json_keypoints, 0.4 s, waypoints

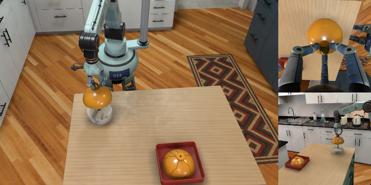R 459 -187 239, 2 0 -100, -80 60 -2, 30, tips 0 -23 147, 20 11 147, -20 12 147. Base. Camera 1434 -214 1115, -69 18 -70, 24 97 1
{"arm": {"points": [456.4, -186.8, 358.6, 478.5, -202.3, 239.0, 438.6, -172.3, 238.2], "thumb": [0.0, -22.9, 146.7], "index": [19.7, 11.3, 146.6], "middle": [-20.0, 11.8, 146.6]}, "base": [0.0, 0.0, 0.000]}

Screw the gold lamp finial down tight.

{"arm": {"points": [456.7, -186.5, 358.6, 468.0, -198.7, 238.9, 449.3, -176.2, 238.4], "thumb": [0.0, -18.0, 146.7], "index": [14.4, 8.5, 146.6], "middle": [-14.6, 8.3, 146.6]}, "base": [-0.1, 0.0, 0.000]}
